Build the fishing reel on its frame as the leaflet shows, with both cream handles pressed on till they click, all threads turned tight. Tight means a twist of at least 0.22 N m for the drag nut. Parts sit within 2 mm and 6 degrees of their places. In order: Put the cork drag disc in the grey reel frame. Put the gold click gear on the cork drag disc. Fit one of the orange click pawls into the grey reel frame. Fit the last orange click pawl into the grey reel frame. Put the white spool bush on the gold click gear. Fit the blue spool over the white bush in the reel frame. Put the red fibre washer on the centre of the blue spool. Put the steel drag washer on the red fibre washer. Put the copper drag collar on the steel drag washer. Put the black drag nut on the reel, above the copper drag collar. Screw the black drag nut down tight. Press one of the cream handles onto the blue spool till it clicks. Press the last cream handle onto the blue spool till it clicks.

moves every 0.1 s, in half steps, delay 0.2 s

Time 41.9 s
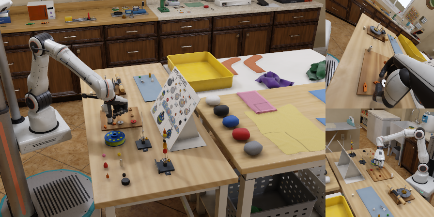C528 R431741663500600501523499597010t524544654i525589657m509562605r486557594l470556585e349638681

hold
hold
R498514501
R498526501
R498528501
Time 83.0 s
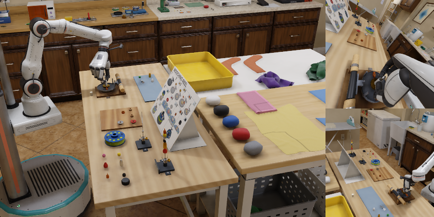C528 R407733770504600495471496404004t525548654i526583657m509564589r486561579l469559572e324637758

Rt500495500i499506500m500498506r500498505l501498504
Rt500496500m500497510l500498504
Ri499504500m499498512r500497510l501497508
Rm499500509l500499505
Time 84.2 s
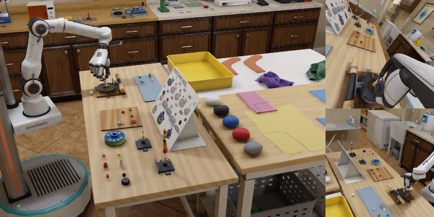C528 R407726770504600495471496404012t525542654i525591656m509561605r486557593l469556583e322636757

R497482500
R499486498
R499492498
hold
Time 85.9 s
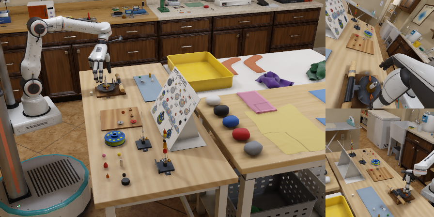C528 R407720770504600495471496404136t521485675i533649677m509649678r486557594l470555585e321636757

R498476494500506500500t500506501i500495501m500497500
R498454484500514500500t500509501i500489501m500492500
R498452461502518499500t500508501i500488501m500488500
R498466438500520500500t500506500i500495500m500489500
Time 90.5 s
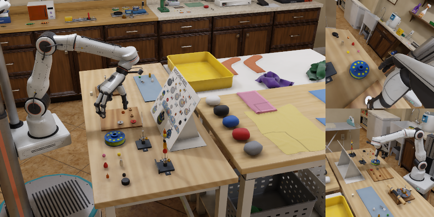C528 R435720652500600494421496439116t521498677i534635678m509635678r486557594l470556584e357637681

hold
hold
hold
hold
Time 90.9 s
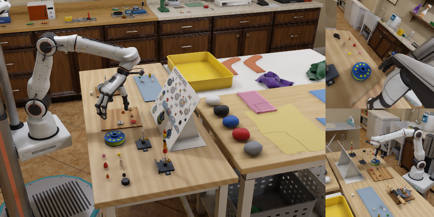C528 R435720652501600493421496439116t521498677i534635678m509635678r486557594l470556584e357637680

hold
R499490468503500500500
R499486436
R499500410506500501500
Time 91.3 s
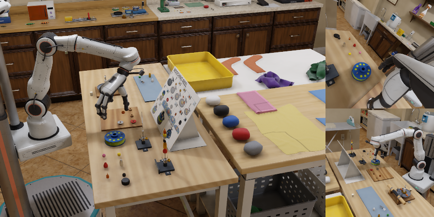C528 R435719649500600494421496439116t521498677i534635678m509635678r486557594l470556584e357637680

R500520407506500501500
R500530420506500501500
R499534443
R499532466502502499500
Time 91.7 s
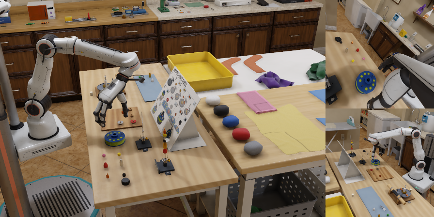C528 R435723631499600499421499439116t521498677i534635678m509635678r486557594l470556584e359638675

R499528488
R497520500500500500500
R498514501
hold
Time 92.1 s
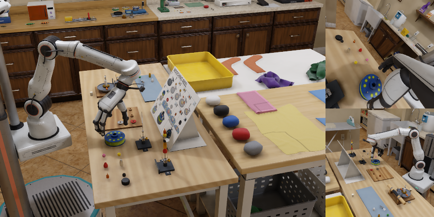C528 R435729627499600501421500439116t521498677i534635678m509635678r486557594l470556584e362639673

hold
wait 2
R498500501
hold
hold
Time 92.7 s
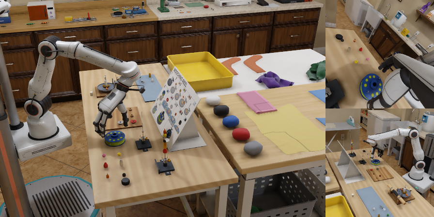C528 R435730627499600500421500439116t521498677i534635678m509635678r486557594l470556584e362639673

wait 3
R498498501
hold
hold
R498516501
R497532502
R497540502
R500536500
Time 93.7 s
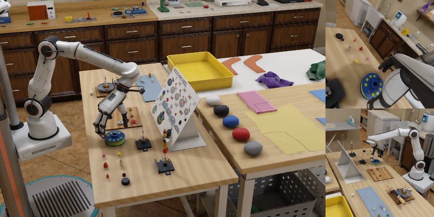C528 R435733627499600501421500439116t521498677i534635678m509635678r486557594l470556584e362640673

R500532500
R497524500
R497514500
R498510501
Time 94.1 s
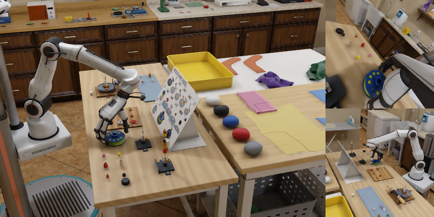C528 R435741627499600500421499439116t521498677i534635678m509635678r486557594l470556584e365641672

hold
hold
hold
Rt500505500i500496500m500495500
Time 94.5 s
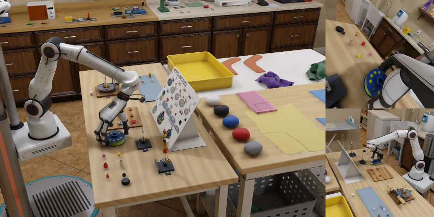C528 R435742627499600500421500439116t521498677i534635678m509635678r486557594l470556584e365641672

hold
Ri500496500m500495500
Rt500504500i500496500m500495500
Rt500504500i500496500m500495500
Rt500504500i500496500m500495500
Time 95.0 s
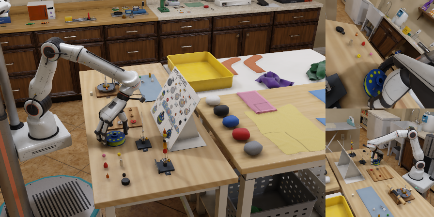C528 R435742627499600500421500439105t522503677i534630678m508629678r486557594l470556584e365641672

Rt500504500i500496500m500495500
Rt500504500i500496500m500495500
Rt500499500i500496500m501495500
Rt499500500i500501500m501500500
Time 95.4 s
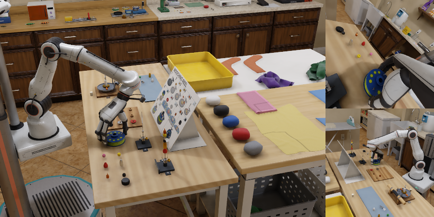C528 R435742627499600500421500439096t522507677i534625678m508623678r486557594l470556584e365641672

Rt500505500i500499500m500499500r500500499
Rt500511500i500497500m500498499r500500496l501501496
Rt501513500i500495500m500495499
Rm500494499r500500496
Rt501512500i499494500m500493499r500500496l501501497
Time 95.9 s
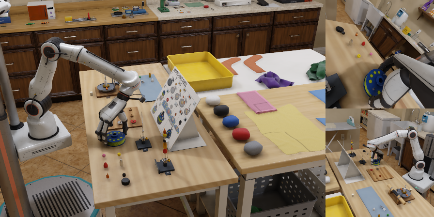C528 R435742627499600500421500439094t521508677i534625678m509623678r486557591l470556582e365641672

Rr500500496l501501497
Rr500501496l501501497
Ri500494500r500501496l500501497
hold
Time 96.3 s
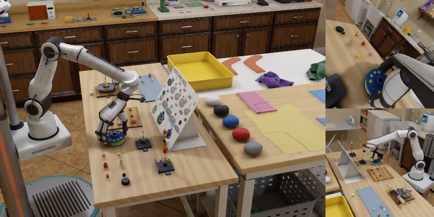C528 R435742627499600500421500439093t522509677i533624678m509623677r486557587l470557578e365641672

R498494501r499501496l500501497
R498484501
R496470505500496500500r499501497l500501497
R496454515500488500500
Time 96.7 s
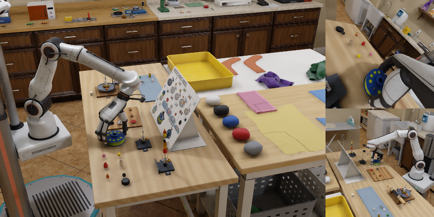C528 R435742627499600500421500439093t522509677i534624678m509623677r486558582l470559575e364641672

R492450536500482500500r500502498
R487456562500478500500
R483468583500476500500
R480472596500474500500
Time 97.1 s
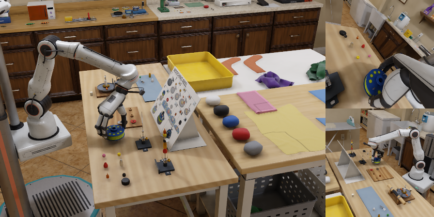C528 R434733633499600501427500431093t522509677i534624678m509623677r486559580l469559573e356637676

R479474604500472500500
R479476604501470502500
R479478604501470502500
R480478606503472500500
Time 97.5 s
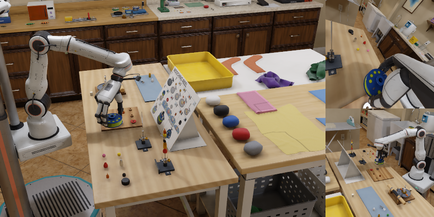C528 R430727653500600499443499418093t522509677i534624678m509623677r486560580l469559572e345634681

R481476605503472500500
R481476605503470500500
R480478603503470500500
R480478606504472502500
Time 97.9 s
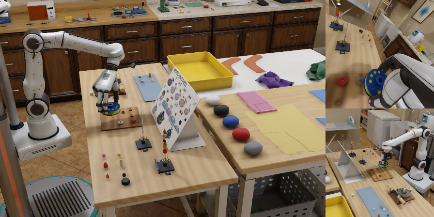C528 R426722676500600499463499407093t522509677i534624678m509623677r486560580l469559572e336633683

R480478606504472502500
R481478605503470500500
R480478603503470500500
R480476606504470502500
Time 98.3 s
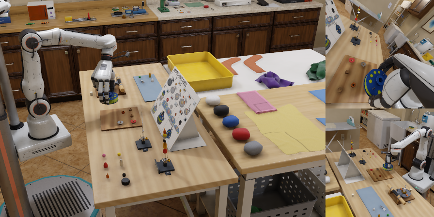C528 R421717699499600499484498401093t522509677i534624678m509623677r486560580l469559572e334633683

R481476607504470502500
R481478605503472500500
R481478605503472500500
R481478605504470502500
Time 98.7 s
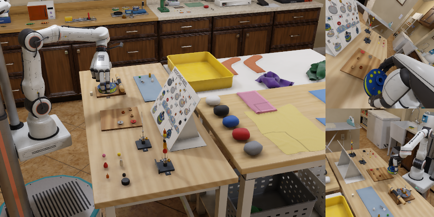C528 R417713721499600498507498400093t522509677i534624678m509623677r486560580l469559572e335633687

R483478603504470502500
R481478605503470500500
R481480605504470499500
R481482605504472499500
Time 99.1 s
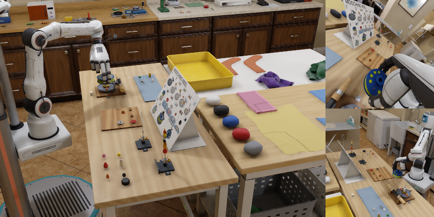C528 R413708744499600498528498404093t522509677i534624678m509623677r486560580l469559572e338634694

R485490589503476500500
R488502567503480500500
R493510543503484500500
R498516524503488500500
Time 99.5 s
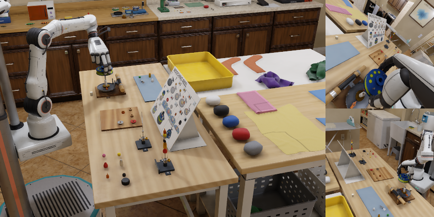C528 R409706765500600498546498411093t522509677i534624678m509622677r486560580l469559572e340636703

R500518510506492501500
R501516504503494500500
R500506500
hold
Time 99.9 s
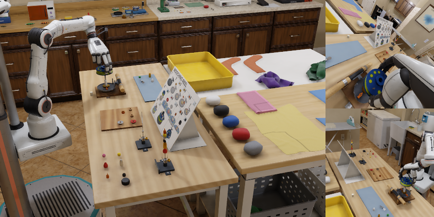C528 R408710770499600499554500416093t522509677i534624678m509622677r486560580l469559572e340637704

R500498497503500500500
hold
hold
hold
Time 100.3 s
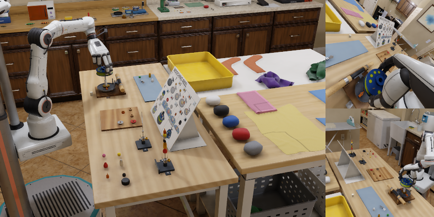C528 R408710770499600500554500416093t522509677i534624678m509622677r486560580l469559572e340637704

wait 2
R501498494
hold
Rt501512500m499493500r499501499
R500496497
hold
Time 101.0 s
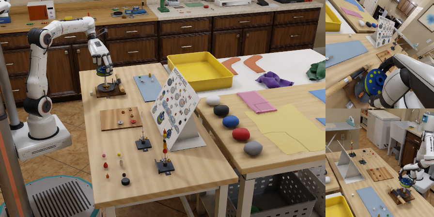C528 R408710770499600500554500416093t522509677i534624678m509622677r486560580l469559572e340637703

R500500497
R499508498500500497500
R496516498499502496500
R496524498500502497500
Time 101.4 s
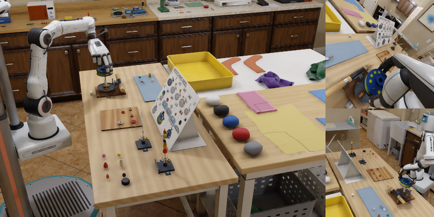C528 R408711770499600500554500416093t522509677i534624678m508622678r485560579l469559572e340637703

R499530498
R500532497
R500530497
R502520496
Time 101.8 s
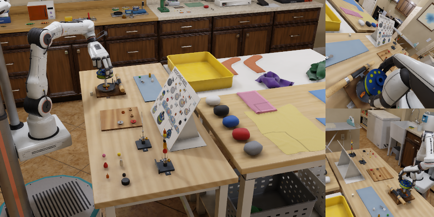C528 R408717770501600500554499416093t522509677i534624678m508622678r485560579l469559572e340637704

R501510494
R500506497
R499508498
R499520498
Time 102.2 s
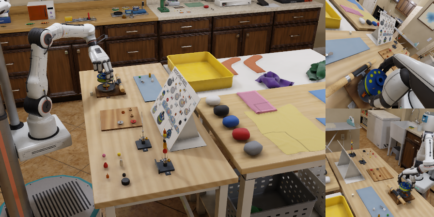C528 R408721770501600500554499416093t522509677i534624678m508622678r485560579l469559572e340637705

R500530497
R500532497
R499526496
R499516496
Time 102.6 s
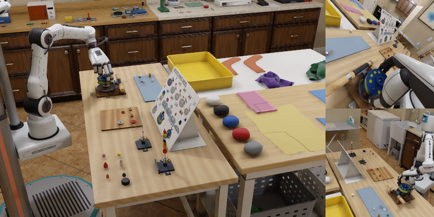C528 R408727770501600500554499416093t522509677i534624678m508622678r485560579l469559572e341637706

R500510497
hold
R499500498
hold
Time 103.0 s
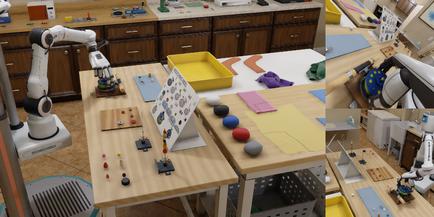C528 R408731770501600500554499416093t522509677i534624678m508622678r485560579l469559572e341638706

hold
Rt499512500r500501500
hold
R500498497t499509500i500496500m500495500
Rt500503500i500499500m500498500r500500499
